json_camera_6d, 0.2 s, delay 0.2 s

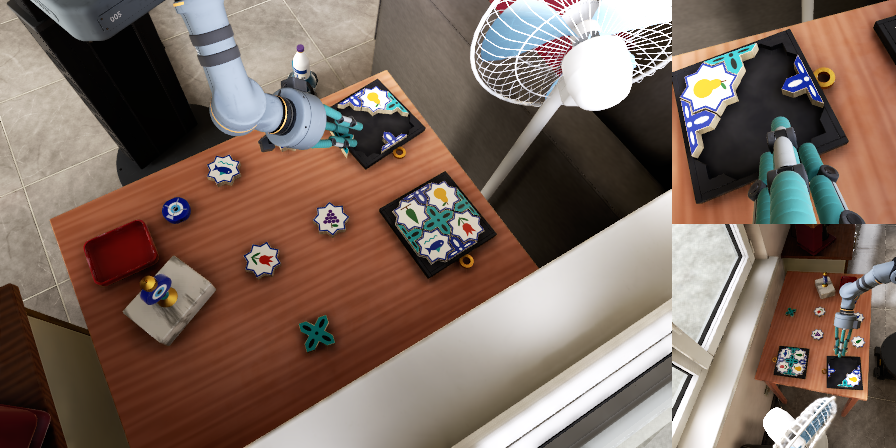R 29 -187 922, 61 -2 80, 73 42 -54, 25. Base. Camera 836, 2 -39 -92
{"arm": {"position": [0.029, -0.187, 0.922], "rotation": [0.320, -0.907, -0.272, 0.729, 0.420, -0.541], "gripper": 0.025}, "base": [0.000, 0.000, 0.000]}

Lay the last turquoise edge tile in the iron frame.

{"arm": {"position": [0.040, -0.216, 0.941], "rotation": [0.201, -0.943, -0.264, 0.809, 0.312, -0.498], "gripper": 0.015}, "base": [0.000, 0.000, 0.000]}
